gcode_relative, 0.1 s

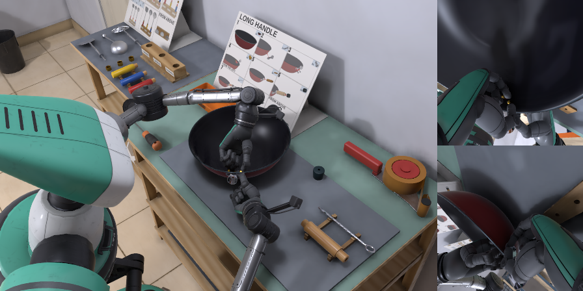R 485 219 84, -31 91 28, 14 33 -93, 0, tips 20 36 106, 19 55 109, 6 45 63, -10 43 56, -22 42 51. L 486 219 86, -11 -92 -38, 48 -38 79, 4, tips 18 -34 106, 18 -60 108, 7 -44 73, -10 -40 65, -22 -40 58. Base. Camera 424 -585 952, 1 73 -68, 99 -9 -8

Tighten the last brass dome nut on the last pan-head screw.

T1 G91 G1 X0.0 Y0.0 Z0.0 A0.0 B0.0 C0.0 S0.2
T2 G91 G1 X0.0 Y0.0 Z0.0 A0.0 B0.0 C0.0 S2.3
T2 M100 (thumb) 0.0 -0.9 0.0
T2 M100 (index) 0.3 1.6 0.5
T2 M100 (middle) -1.0 0.1 2.3
T2 M100 (ring) 0.0 0.1 1.3
